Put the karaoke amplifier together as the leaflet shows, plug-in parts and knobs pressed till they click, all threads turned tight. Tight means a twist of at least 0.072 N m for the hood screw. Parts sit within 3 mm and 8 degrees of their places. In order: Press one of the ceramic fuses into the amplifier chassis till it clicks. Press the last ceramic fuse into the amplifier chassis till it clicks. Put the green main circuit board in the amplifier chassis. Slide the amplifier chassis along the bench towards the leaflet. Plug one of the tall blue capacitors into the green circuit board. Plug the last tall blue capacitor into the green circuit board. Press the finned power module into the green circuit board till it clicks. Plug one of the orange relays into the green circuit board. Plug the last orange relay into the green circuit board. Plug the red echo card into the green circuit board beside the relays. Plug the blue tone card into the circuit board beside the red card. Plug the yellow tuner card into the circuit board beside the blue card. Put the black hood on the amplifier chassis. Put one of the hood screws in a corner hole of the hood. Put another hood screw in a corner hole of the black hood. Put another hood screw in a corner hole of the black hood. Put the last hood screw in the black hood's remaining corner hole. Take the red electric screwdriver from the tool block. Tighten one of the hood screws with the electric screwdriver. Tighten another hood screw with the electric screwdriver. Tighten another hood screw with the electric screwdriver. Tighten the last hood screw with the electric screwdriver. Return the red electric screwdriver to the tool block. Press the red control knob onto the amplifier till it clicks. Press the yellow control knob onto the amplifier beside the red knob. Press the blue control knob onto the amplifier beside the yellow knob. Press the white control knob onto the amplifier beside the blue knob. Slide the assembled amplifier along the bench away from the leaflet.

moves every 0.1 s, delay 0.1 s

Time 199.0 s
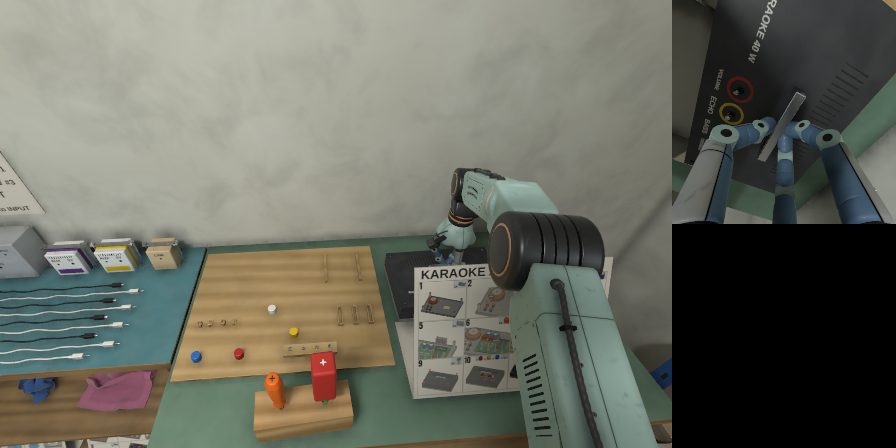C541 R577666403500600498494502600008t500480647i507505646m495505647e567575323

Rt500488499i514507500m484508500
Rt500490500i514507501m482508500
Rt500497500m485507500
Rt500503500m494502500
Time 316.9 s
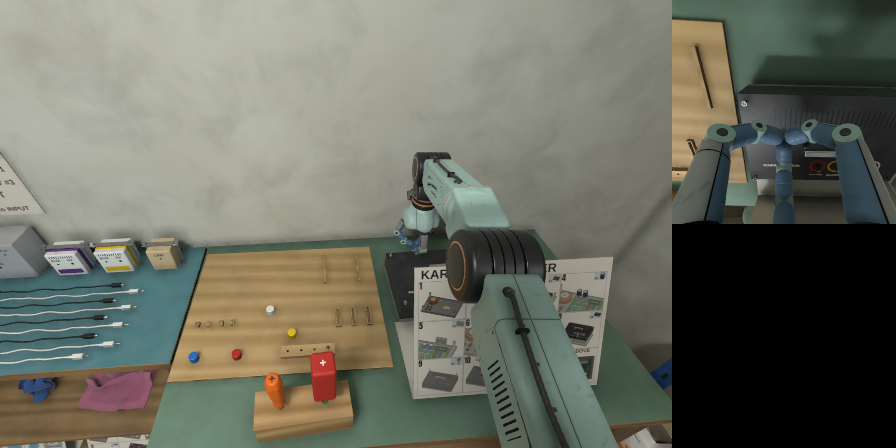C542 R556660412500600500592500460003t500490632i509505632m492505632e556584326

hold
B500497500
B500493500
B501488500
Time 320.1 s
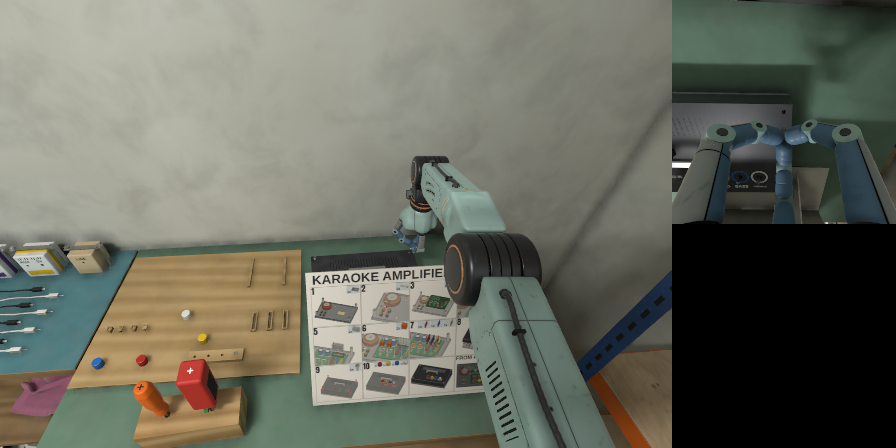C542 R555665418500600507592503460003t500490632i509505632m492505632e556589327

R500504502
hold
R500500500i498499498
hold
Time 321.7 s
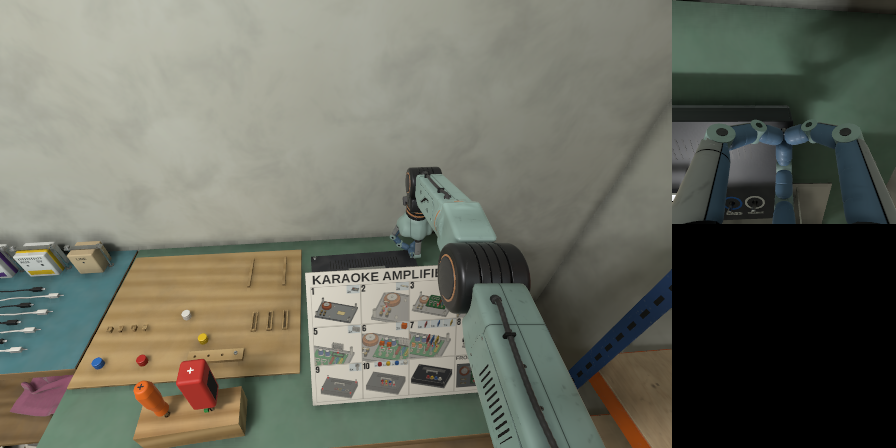C541 R555670419503600509592501460003t500490632i509505632m492505632e555592328

R500492500
R500491500
R500495500
hold
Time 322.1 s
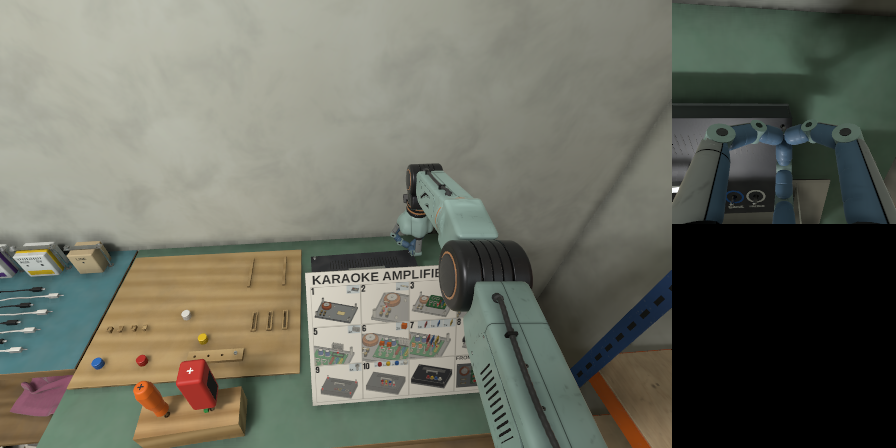C542 R555667419503600509592501460003t500490632i509505632m492505632e555590327

hold
R500502500
R499504500
R499505500
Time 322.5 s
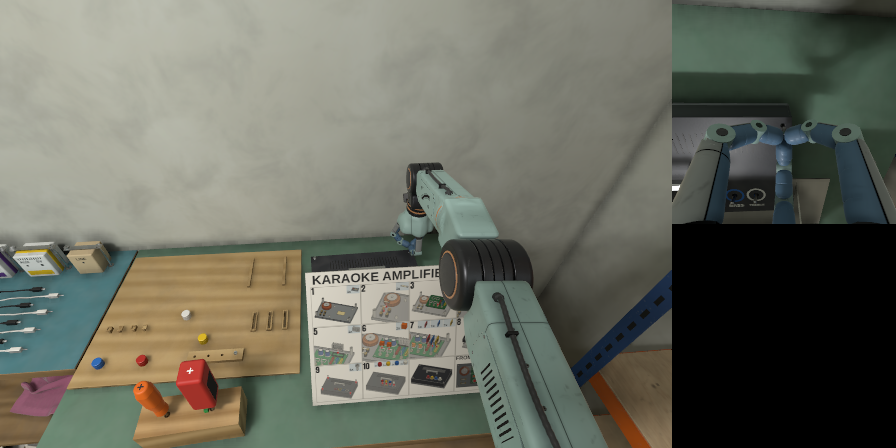C542 R555668419503600509592501460003t500490632i509505632m492505632e555591328

R500504500
R500504500
R500505500
R500505500
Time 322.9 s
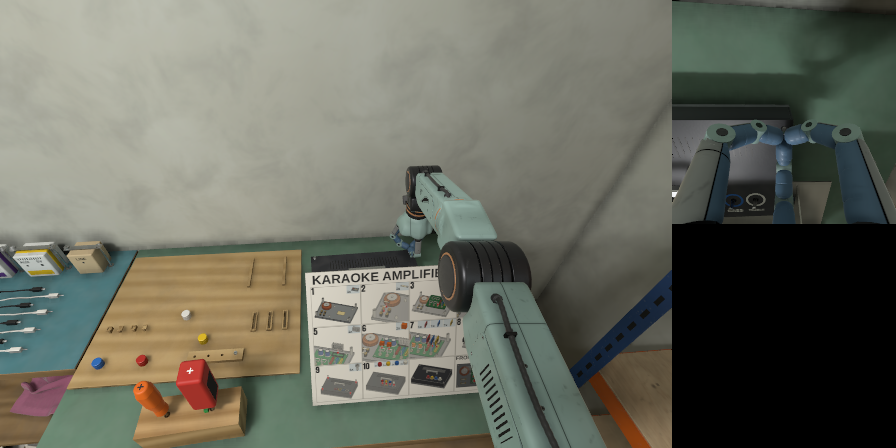C542 R555670419503600509592501460003t500490632i509505632m492505632e555592328

R500504500
hold
hold
hold
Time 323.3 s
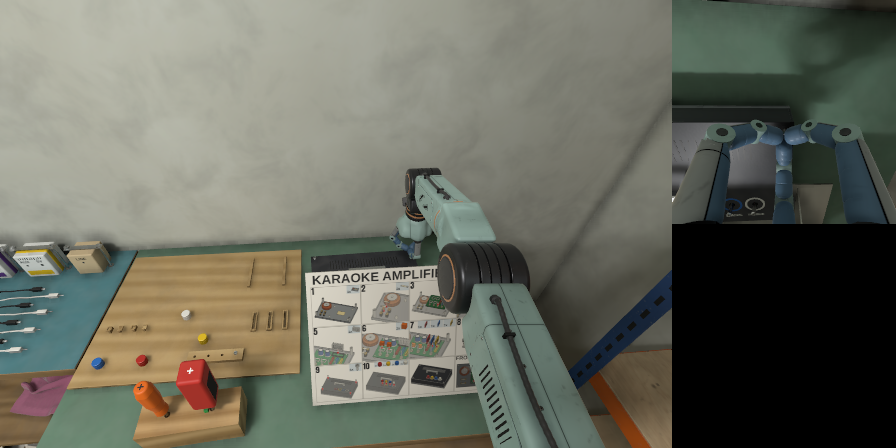C542 R555671419503600509592501460003t500490632i509505632m492505632e555593328

R500502501
R500503501i499499499m501499499
Rt500501500
Rt500499500i501501500m499500500
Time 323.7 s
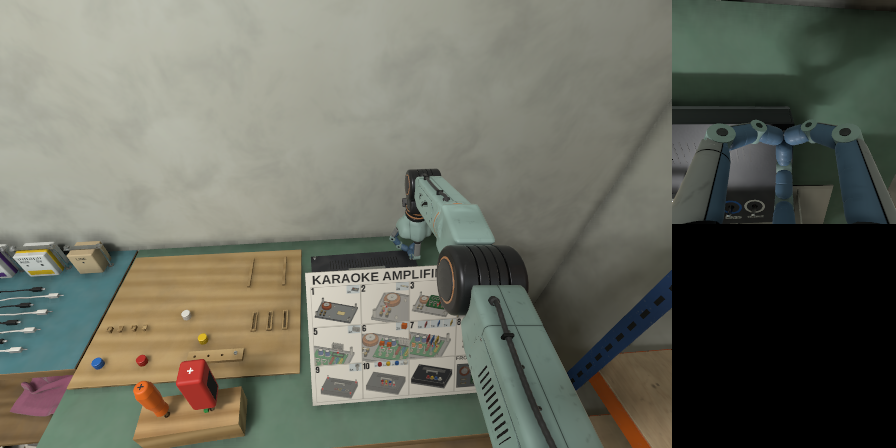C541 R555672419503600509592501460003t500490632i509504632m491505632e555594328

Rt500496500i503502500m497502500
Rt500494500i505503500m496503500
R500501500m496503500
Ri503502501m497502500
Rt500499500
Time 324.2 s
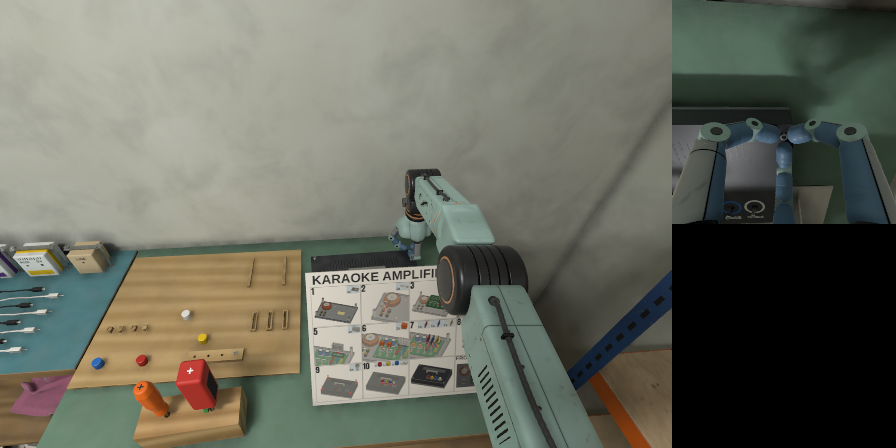C542 R555672419503600509592501460014t500485632i513507632m487508632e555594328

Ri501501501
hold
hold
R500489500
R500480500
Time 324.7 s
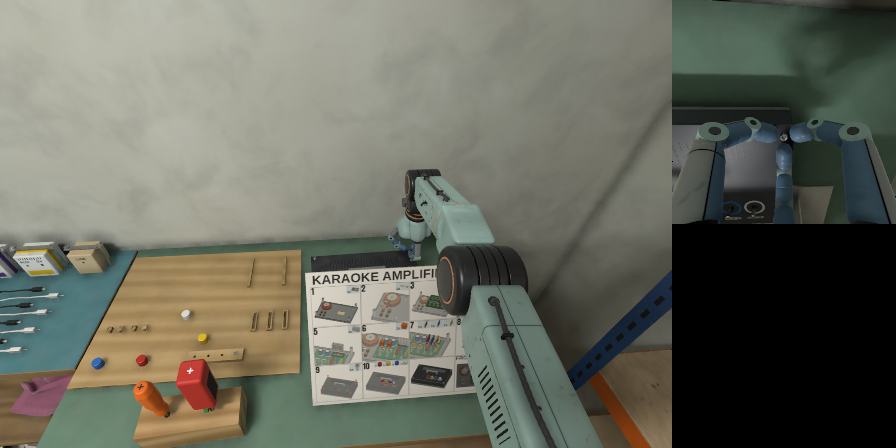C542 R555670419503600509592501460016t500484632i514508632m486508632e555593328

R496481499
R491488497499499500500
R478490495499498500500
R464493491499497500500
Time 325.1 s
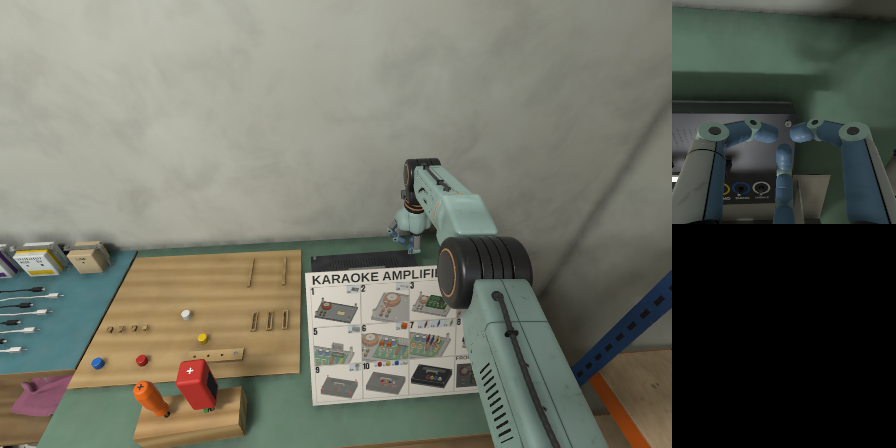C542 R550664418502600509592501462016t500484632i514508633m486508632e552587327

R451495487499497500500
R443496483499496500500
R441498480499495500500
R441499478498495500500
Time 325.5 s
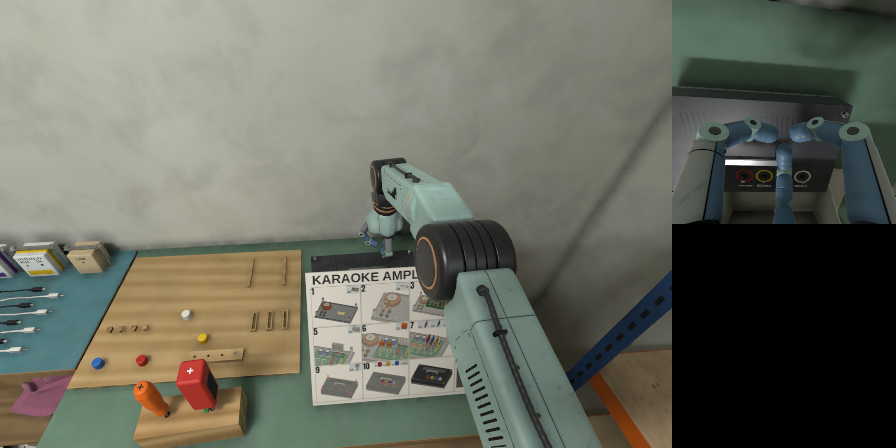C542 R527662411502600508595500467016t500484632i514508633m486508632e541577323

R441500476498495500500
R442501473499495500500
R444502471499496500500
R445502469498496501500
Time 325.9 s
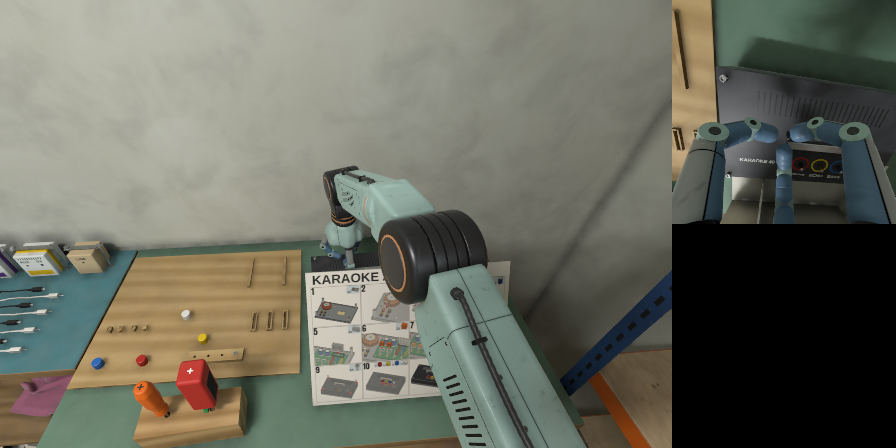C542 R501662399502600506597499474016t500484632i514508633m486508632e528571318

R445504467498495501500
R447504465498495501500
R448505463498495500500
R450506461499495500500
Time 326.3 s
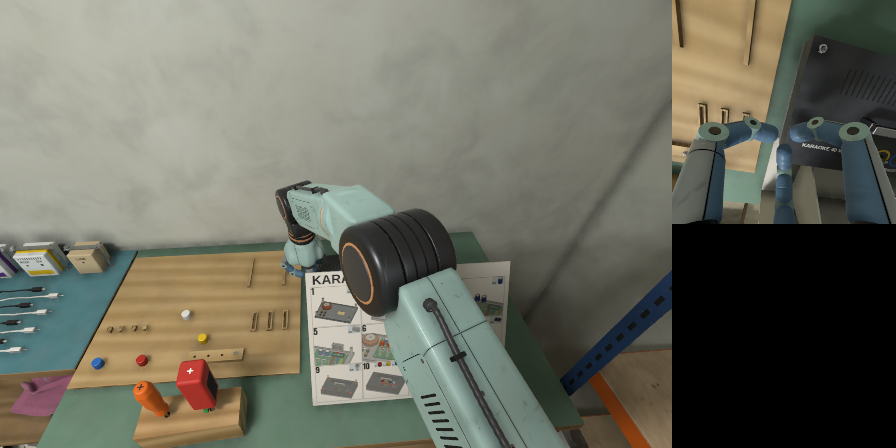C542 R477664384502600504598499482016t500484632i514508633m486508632e516567312

R452507459499495501500
R454508458498496501500
R455510455498496501500
R458513456498495501500
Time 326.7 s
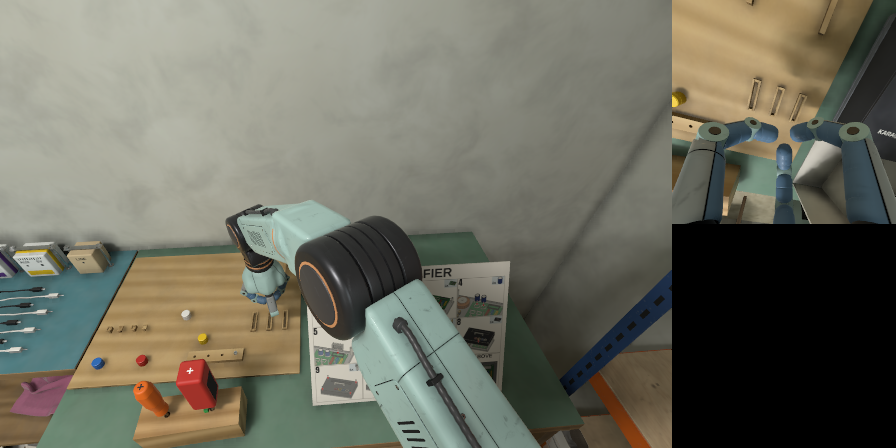C542 R457668365501600502599499488016t500484632i514508633m486508632e505565304

R462515457498495501500
R468517463499497500500
R478517474499498500500
R489516485
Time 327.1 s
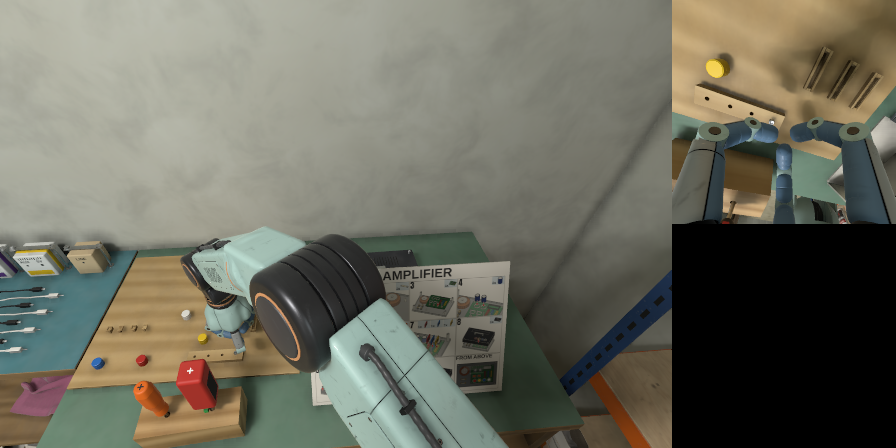C541 R443675349501600500600499494016t500484632i514508633m486508632e497567298

R496510494500499501500
R499503499
hold
hold
R500508500
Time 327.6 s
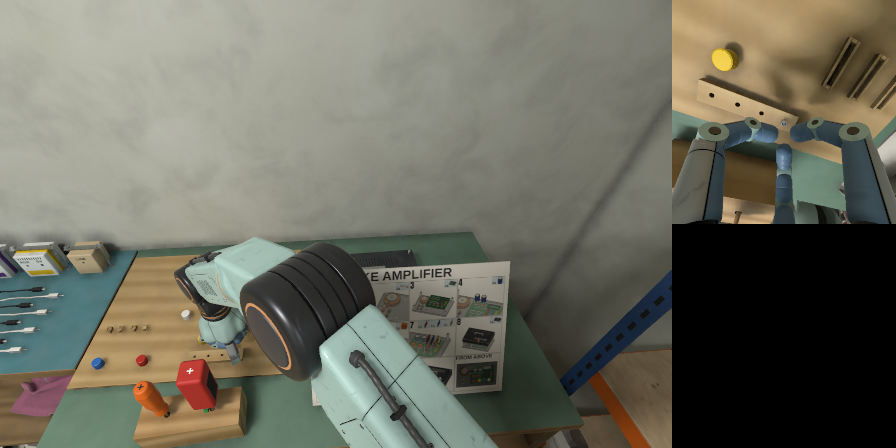C542 R442678347500600500600500495016t500484632i514508633m486508632e496568298

R501515500
R501516500
R500513500
R500509500
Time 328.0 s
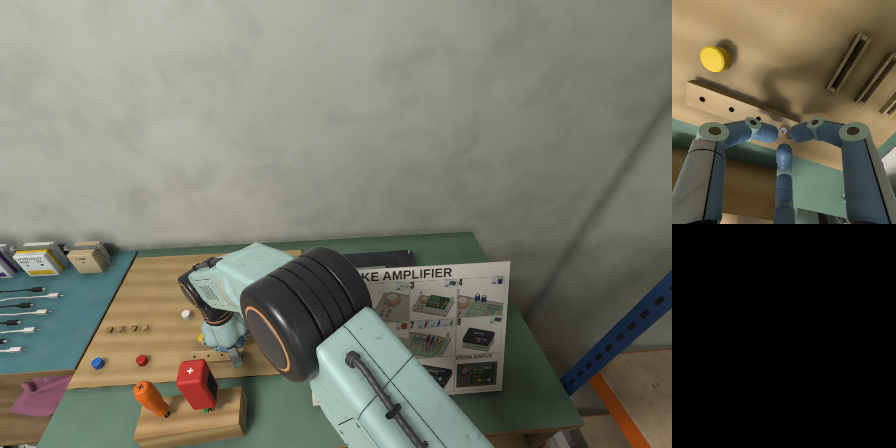C542 R442683347500600500600500495016t500484632i514508633m486508632e495571299

R500506500
hold
hold
hold
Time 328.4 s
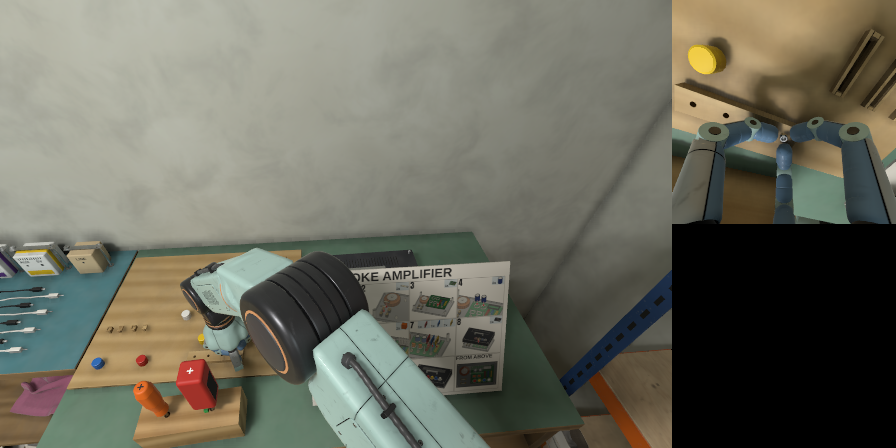C542 R442686347500600500600500495016t500484632i514508633m486508632e495572299

hold
R500501500t500504500i496498500m504497500
hold
Rt500504501i496497500
Rt500504500i496497500m504498500
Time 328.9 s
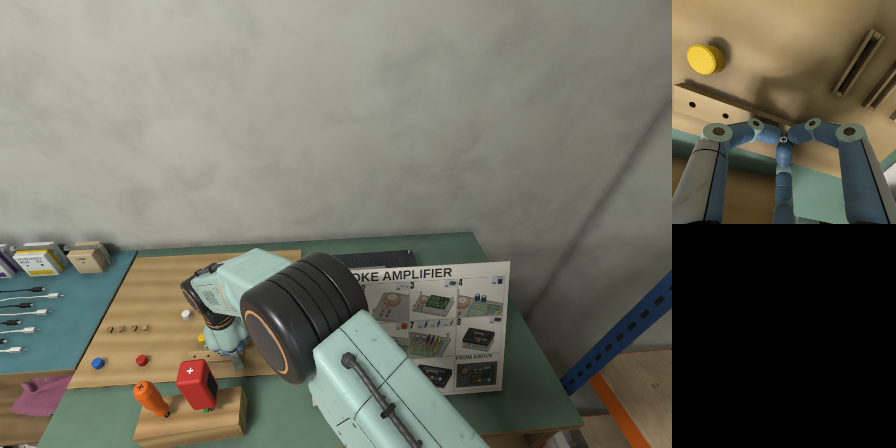C542 R442686347500600500600500495008t500488632i510506633m490506632e495573299

Rt500504500i496497500m504498500
Rt500500499i499500499m501500499
Rt500501498i497499497m502499497
hold
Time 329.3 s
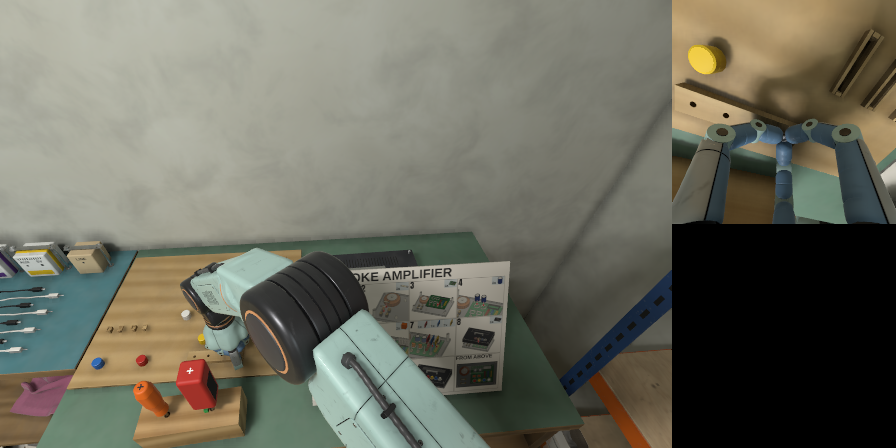C542 R442686347500600500600500495006t500489632i509506633m491506632e495572299

Rm502499498
Rt500501500i498498499m502499499
hold
hold
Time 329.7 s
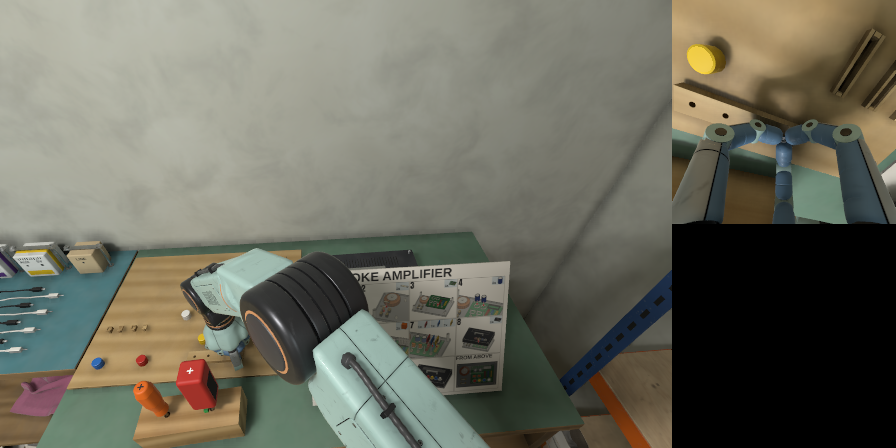C542 R442686347500600500600500495005t500489632i509505632m491505632e495573299

R500496500
R500493500
R500492499
R500491500
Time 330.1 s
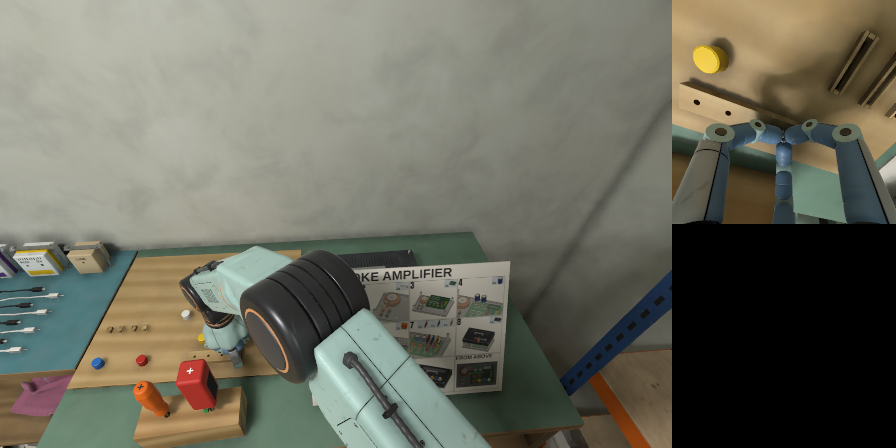C542 R442683347500600500600500495005t500489632i509505632m491505632e495571299

R500489500
R500489500
R500493500
Rt500502499m502499499
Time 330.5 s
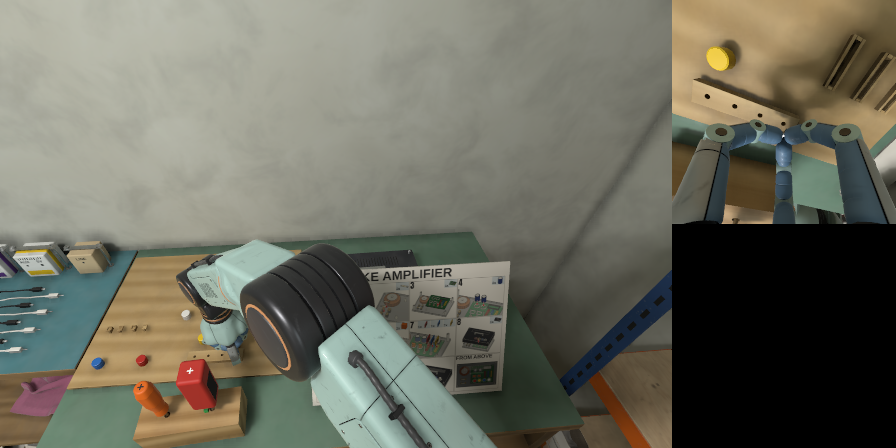C542 R442679347500600500600500495002t500490632i507504631m492505631e496568298

Ri499500499
Rt500504501i497499501m502499502
Rm502499502
Rt500504501i497498501m503498501
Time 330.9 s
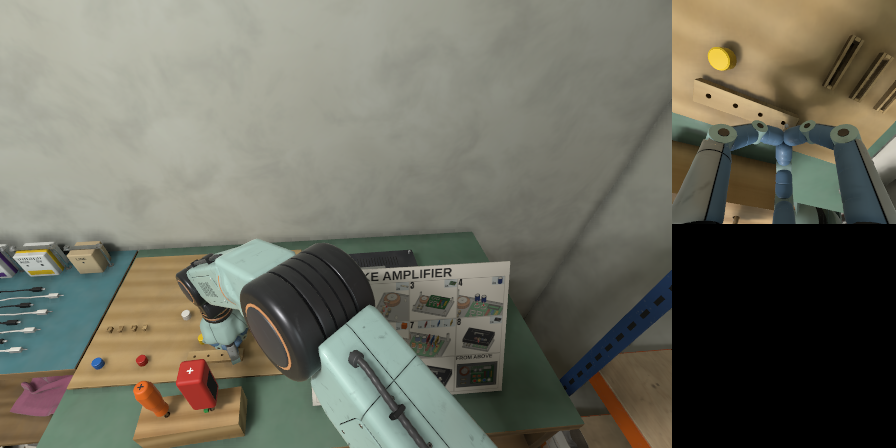C542 R442679347500600500600500495000t500492633i507504633m493504633e496568298

R501499499t500502499i498499499m502499499
R502499498t500504497i496497497m504497497
R502499498
hold
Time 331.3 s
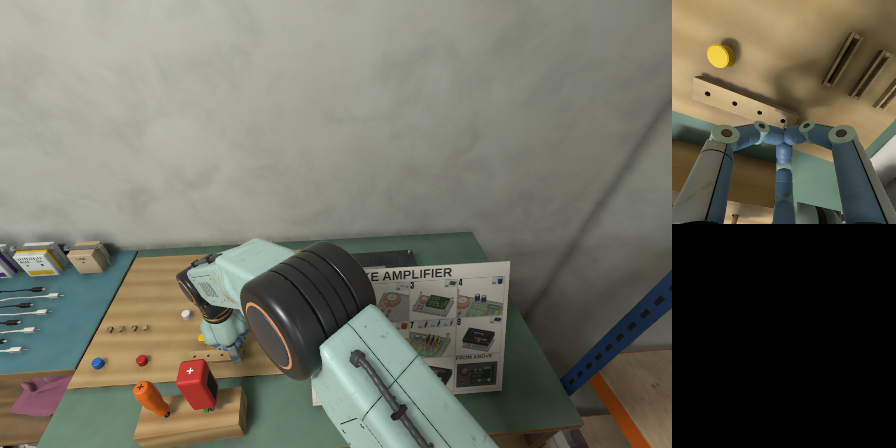C542 R443679346500600500600500495000t500493634i507504633m493504633e496567298

hold
hold
hold
hold
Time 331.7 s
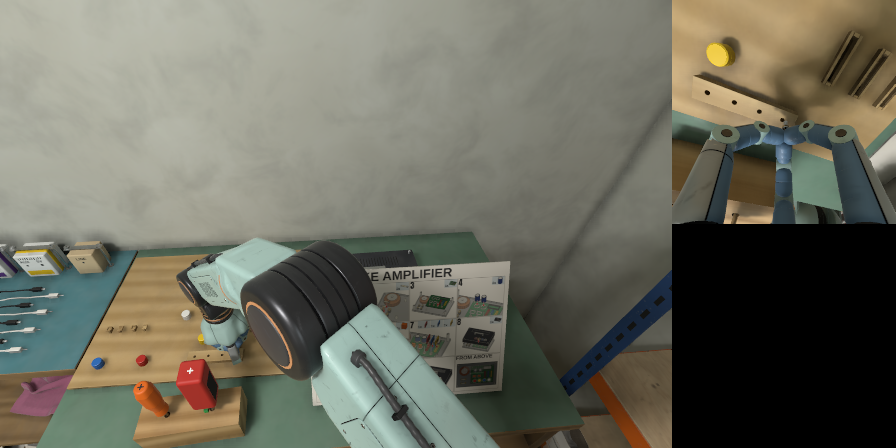C542 R443679346500600500600500495000t500493634i507504633m493504633e496567298

Rt500502498i497498498m503498498
Rt500497499i502501499m498501499
Rt500492499i507504499m494504499
Rt500491499i508505499m492505499
Ri506504500m494504500
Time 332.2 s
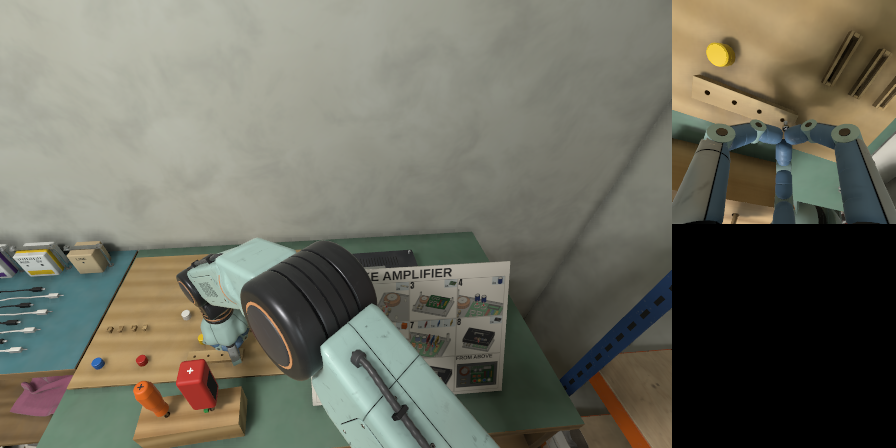C542 R443679346500600500600500495011t500486633i511506632m489507632e496567298

hold
hold
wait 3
R500501501
R501502502
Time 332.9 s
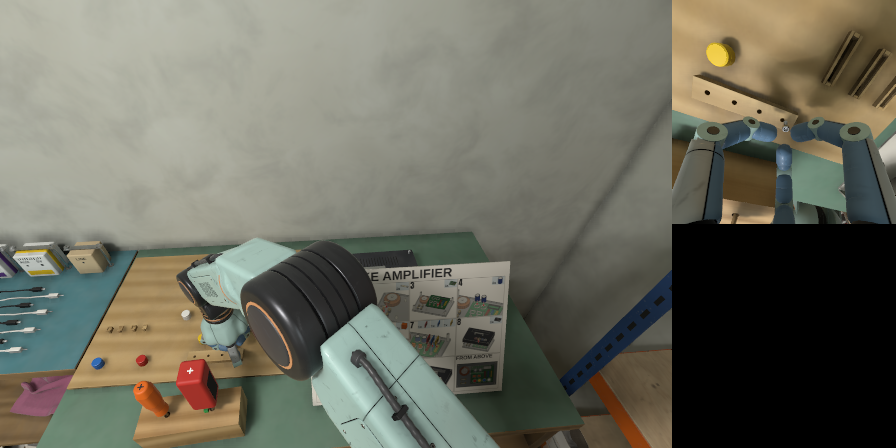C542 R443679346500600500600500495018t500483632i514508632m485509632e496567298

R501504502
R501505501
R500506500
R500506500
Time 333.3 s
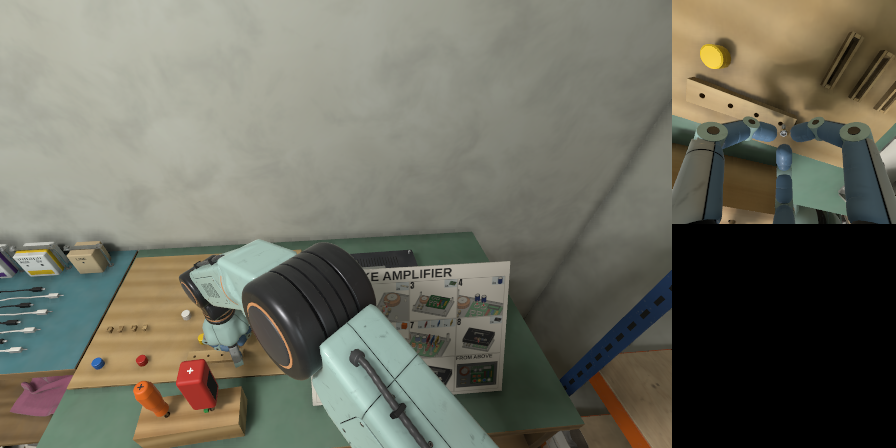C542 R443681347500600500600500495018t500483632i514509632m485509632e496569298

R500505500
R500505500
R500504500
hold
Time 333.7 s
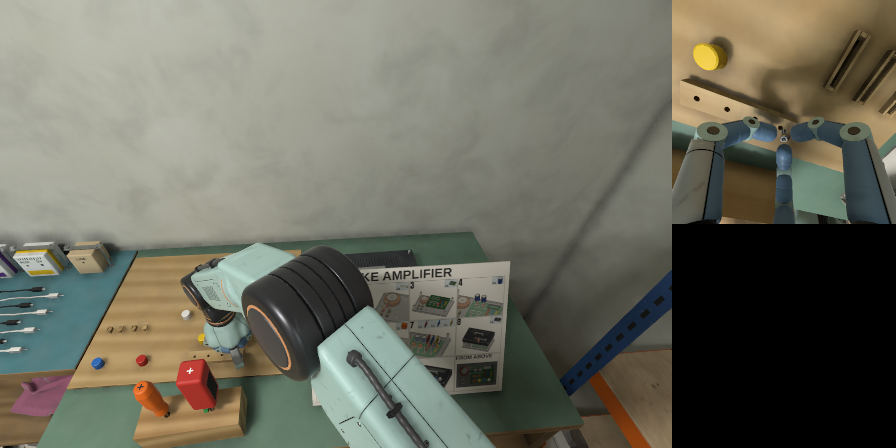C542 R443683347500600500600500495018t500483632i514509632m485509632e496570299

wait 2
R500500499
Rt500501500m500499500
R500500499t500502499i497498498m503498498
Rt500503500i498498500m503498500
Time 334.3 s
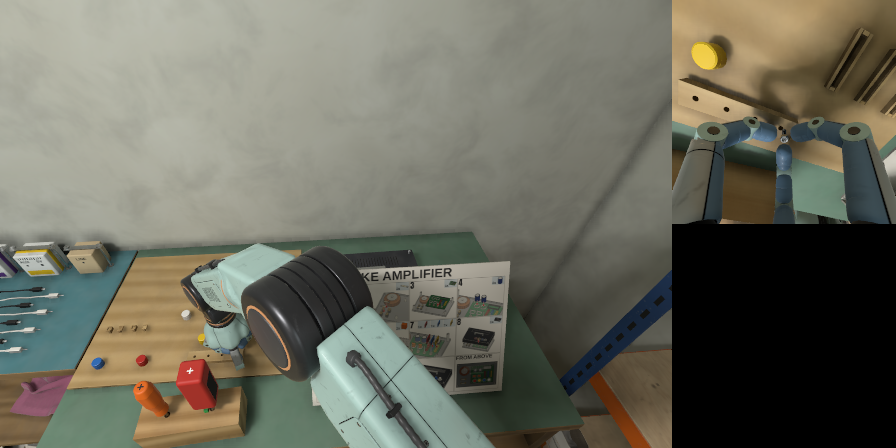C542 R443683346500600500600500495016t500484632i514508632m486508632e496570299

Rt500502499i498498499m502499499
Rt500501501i499500501m501500501
Rt500501499i498499499m502499499
Rt500504501i497498501m503498501
Ri496498501m503498501
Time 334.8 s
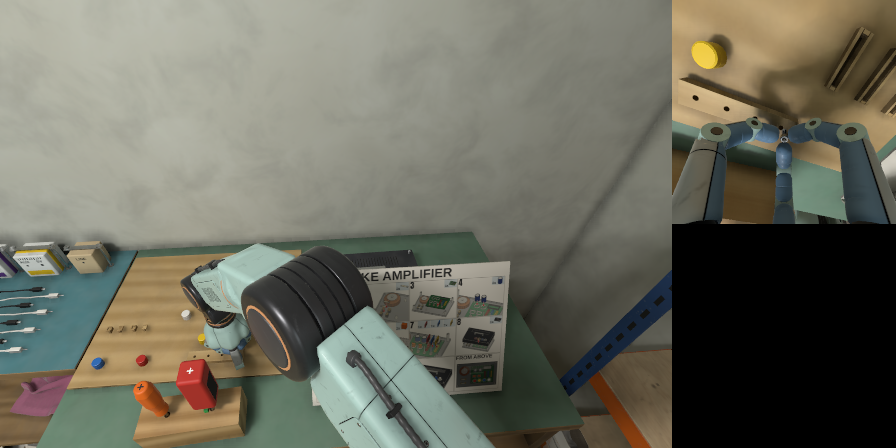C542 R443683346500600500600500495011t500486632i511507632m489507632e496570299

Rt500504501m503498501
Rt500500499i499500499m501500499
Rt500502498i497498497m503498497
hold
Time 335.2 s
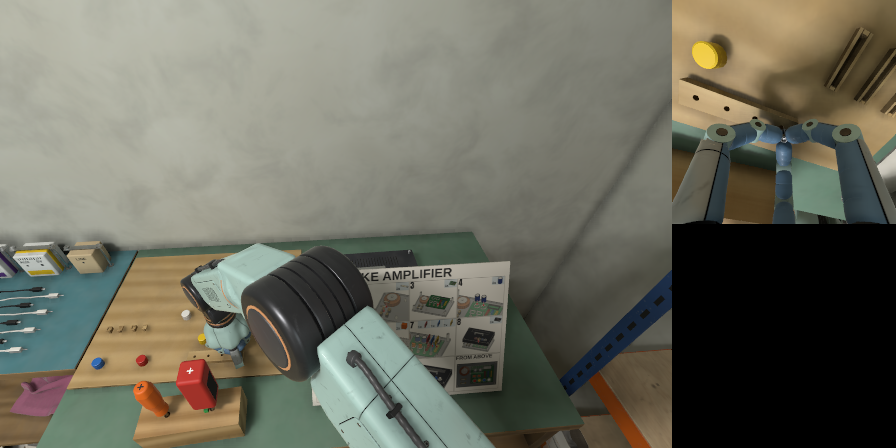C542 R443683346500600500600500495006t500489633i510506633m490506633e495570299

Ri496498498m504498498
Rm503498498
hold
hold
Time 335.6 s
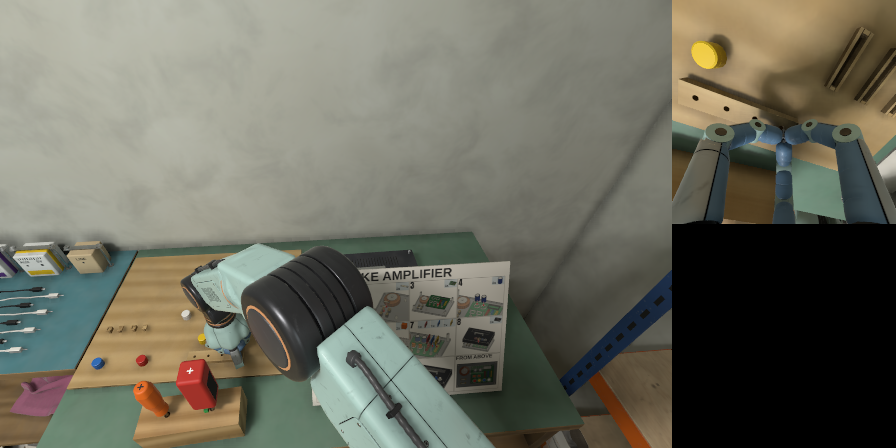C542 R443683346500600500600500495005t500489632i509505632m491505632e496570299

R500496500
R500492500
R500491500
R500492500
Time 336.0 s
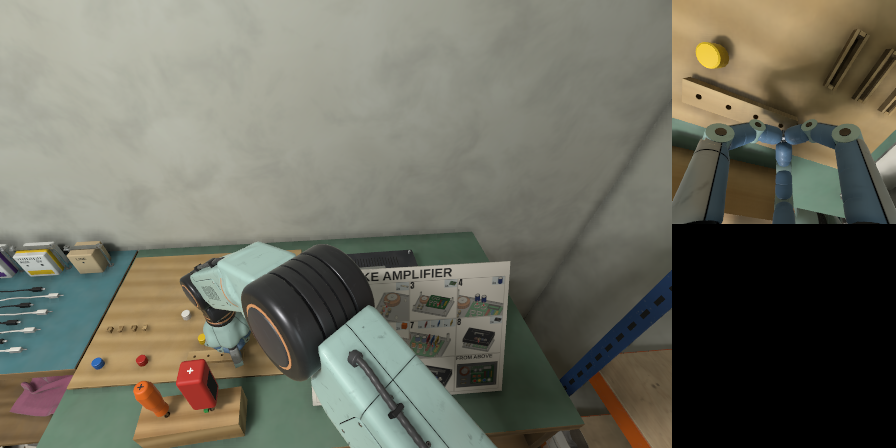C542 R443681346500600500600500495005t500489632i509505632m491505632e496568298

R500494500
hold
hold
hold
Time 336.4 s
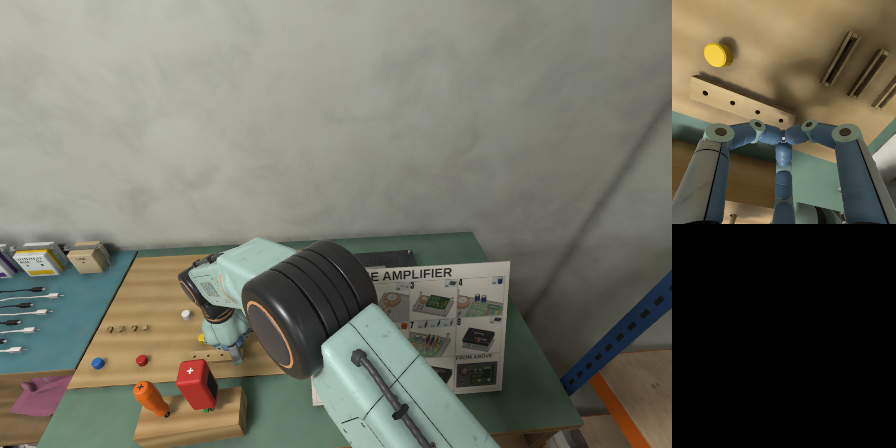C542 R443679346500600500600500495005t500489632i509505632m491505632e496567298

R504493506500501500500
R509486514500503500500
R518483526499507500500
R527484536499510500500
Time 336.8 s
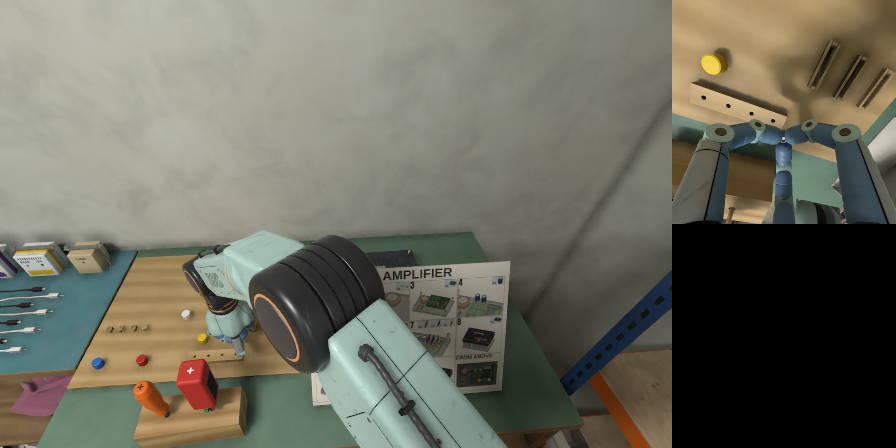C541 R449673355500600500599500487005t500489632i509505632m491505632e500566300

R534485543500512500500
R539487545500513500500
R544489544500514499500
R546491540500514499500
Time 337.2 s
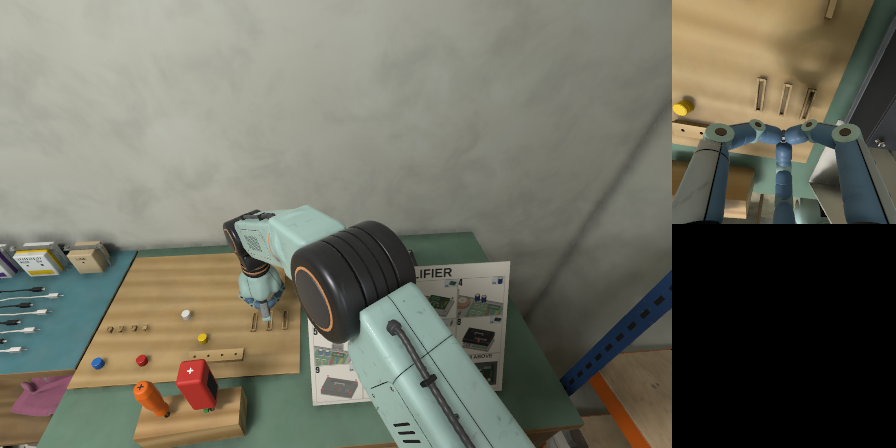C542 R464668372500600499595500470005t500489632i509505632m491505632e509568308

R549492536500515500500
R553493532499516500500i497498498m502498499
R555493527500516499500
R557494521500516499500
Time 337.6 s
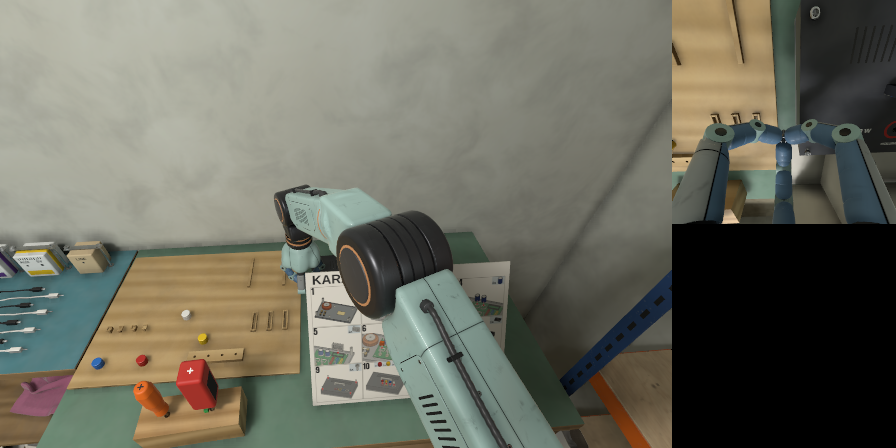C542 R487665386500600498586499448005t500489632i509505632m491505632e521568315

R560494515500516499500
R561495509500516499500
R562494503500516499500
R562495497499516499500
